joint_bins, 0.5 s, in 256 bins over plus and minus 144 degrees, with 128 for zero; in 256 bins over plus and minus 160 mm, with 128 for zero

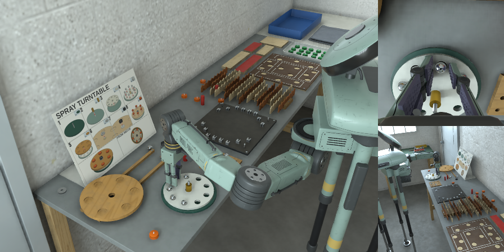R joints -65 104 82 109 -106 -93 -25, 679 68 37, 0 -1 -100, -35 -94 0, 28. Torso joints 605. Base. Camera 394 1103 992, 18 -81 -56, -98 -21 -1

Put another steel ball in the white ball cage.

128 133 122 132 121 126 122 60 128 128 128 128
